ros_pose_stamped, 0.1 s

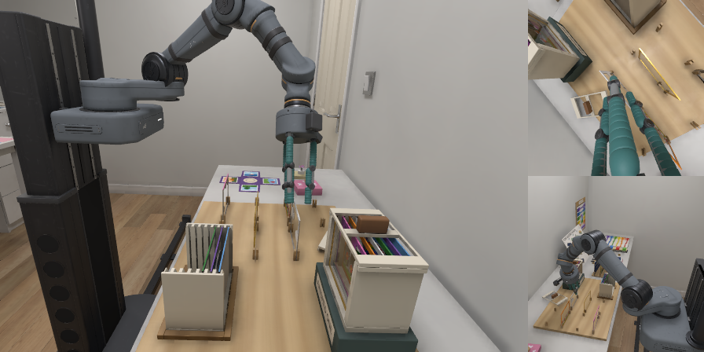R 568 -237 141, 0 -44 -90, -100 1 0, 42. Base. Camera 472 -834 398, 3 94 -33, 100 -2 4
pose: {position: {x: 0.5677, y: -0.2375, z: 0.1412}, orientation: {x: 0.685, y: -0.692, z: 0.160, w: 0.162}}
gripper: {position: 0.0418}
base: {forward: 0.0000, left: 0.0000, turn_left: 0.000}

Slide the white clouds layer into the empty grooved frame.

pose: {position: {x: 0.5677, y: -0.2375, z: 0.1232}, orientation: {x: 0.685, y: -0.692, z: 0.160, w: 0.162}}
gripper: {position: 0.0019}
base: {forward: 0.0000, left: 0.0001, turn_left: 0.000}
